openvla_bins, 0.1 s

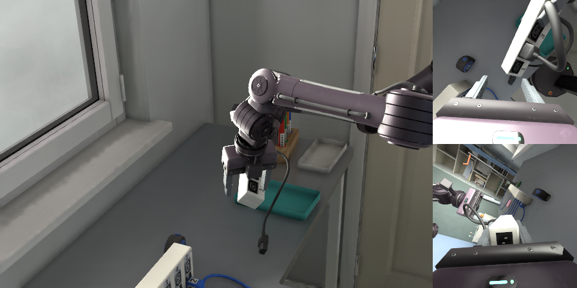R 84 35 1505, -32 58 -75, -46 59 66, 45. L 68 98 1368, -4 71 70, 97 -14 19, 75. Camera 1690, -4 -89 -45

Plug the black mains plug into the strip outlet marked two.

126 128 127 124 132 116 83 131 128 129 137 130 139 183
